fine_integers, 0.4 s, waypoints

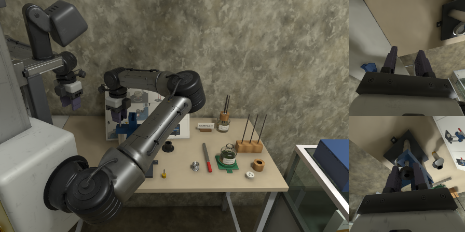R 461 24 213, 0 0 -100, 100 0 0, 29. L 382 200 259, 0 0 -100, 1 -100 0, 42. Base. Camera -232 -535 763, 78 35 -52, 44 -90 6
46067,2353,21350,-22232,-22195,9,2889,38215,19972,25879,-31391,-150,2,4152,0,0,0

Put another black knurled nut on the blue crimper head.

46054,2245,19705,-22390,-22064,12,0,38222,19980,25857,-31467,-5,76,4152,-5,-2,-1
